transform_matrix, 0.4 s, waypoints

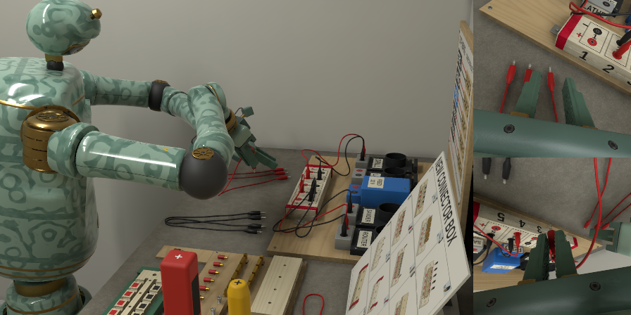R 538 -82 121, 53 21 -82, -38 92 -1, 9. L 635 64 53, 80 -14 -58, -17 -99 0, 28. Base. Camera 192 -1384 625, 22 91 -34, 97 -24 -3
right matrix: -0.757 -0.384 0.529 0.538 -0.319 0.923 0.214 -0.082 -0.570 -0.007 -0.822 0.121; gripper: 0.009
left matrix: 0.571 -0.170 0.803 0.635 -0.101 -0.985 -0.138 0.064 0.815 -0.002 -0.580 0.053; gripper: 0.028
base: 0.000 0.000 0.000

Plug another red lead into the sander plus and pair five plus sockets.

right matrix: -0.757 -0.384 0.528 0.538 -0.319 0.923 0.214 -0.082 -0.570 -0.007 -0.822 0.121; gripper: 0.000
left matrix: 0.582 0.010 0.813 0.659 0.005 -1.000 0.008 0.058 0.813 -0.001 -0.582 0.015; gripper: 0.020
